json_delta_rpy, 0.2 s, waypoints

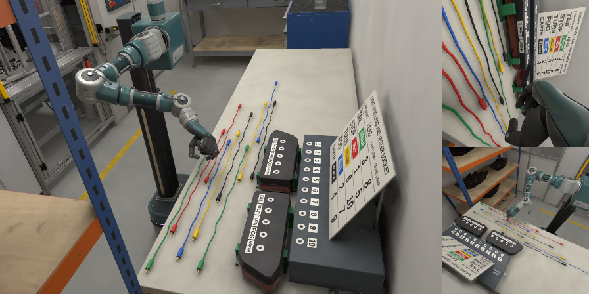R 387 -551 88, 1 -74 -67, 100 1 0, 11, tips 17 28 106, 17 65 108, 6 43 74, -10 40 66, -22 39 60. Base. Camera 776 -1452 788, -27 79 -55, 96 27 -10

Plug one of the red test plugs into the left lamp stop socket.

{"arm": {"position": {"x": 0.7, "y": 0.9, "z": -40.1}, "rotation": {"roll": 0.2, "pitch": 0.4, "yaw": -0.4}, "grip": 0.11, "thumb": {"thumb_x": 0.0, "thumb_y": -0.4, "thumb_z": -0.2}, "index": {"index_x": -0.3, "index_y": 0.0, "index_z": -0.1}, "middle": {"middle_x": -0.1, "middle_y": 0.0, "middle_z": 0.7}, "ring": {"ring_x": -0.1, "ring_y": -0.6, "ring_z": 0.0}, "little": {"little_x": 0.5, "little_y": 0.5, "little_z": -0.4}}, "base": {"forward": 0.1, "left": 0.1, "turn_left": 0.0}}
